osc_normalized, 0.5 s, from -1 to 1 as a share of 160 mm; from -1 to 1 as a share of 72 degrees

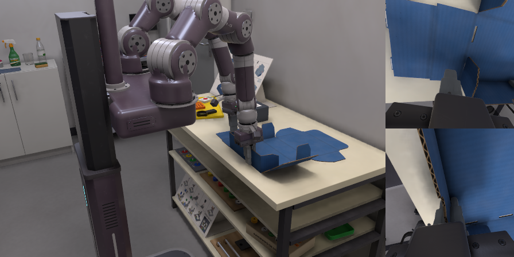R 391 -75 20, 6 -8 -100, 100 -4 6, 7. L 441 129 57, 0 -19 -98, -4 -98 19, 0. Base. Camera -245 -1011 635, 37 84 -39, 91 -41 -4

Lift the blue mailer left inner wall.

[0.000, 0.004, 0.001, 0.000, 0.000, 0.000, 1.00, -0.017, 0.649, -0.004, -0.142, 0.010, 0.001, 1.00, 0.000, 0.000, 0.000]
